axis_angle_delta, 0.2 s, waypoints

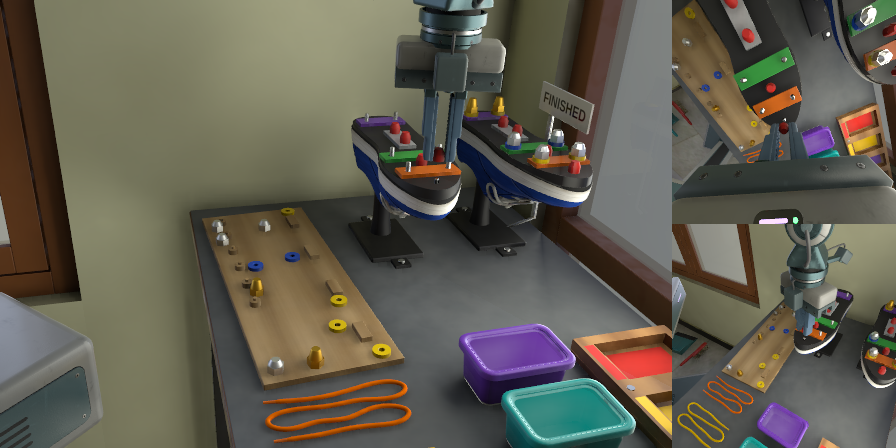R 565 -242 972, 0 0 -100, 48 -88 1, 13. Base. Camera -107 -527 1229, 76 47 -44, 54 -84 3

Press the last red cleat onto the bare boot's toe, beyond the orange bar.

position: 0.0 0.0 -0.4; gripper: 0.0
base: 0.0 0.0 0.0
